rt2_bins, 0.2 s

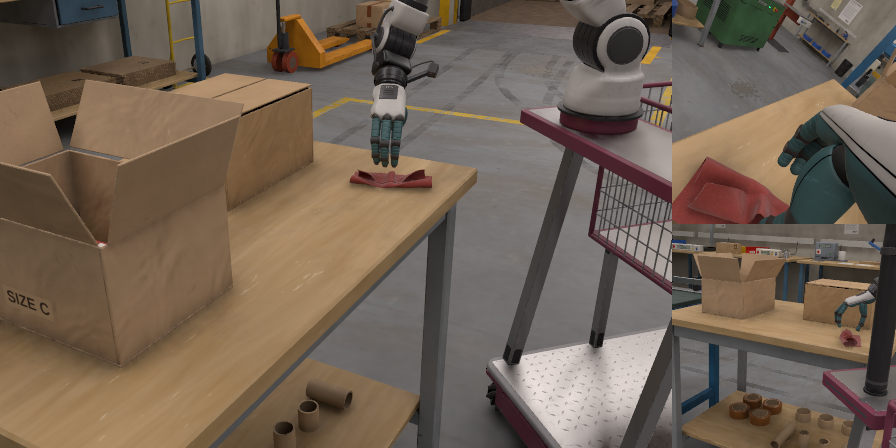R 768 -38 856, 6 14 -99, 43 89 16, 53, tips 15 13 125, 21 80 125, 4 81 125, -12 81 121. Camera 1215 1148 1299, -24 -87 -42, -96 27 -1

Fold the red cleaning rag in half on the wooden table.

0 128 128 130 104 139 120 116 128 128 128 128 128 128 128 128 128 128 128 128
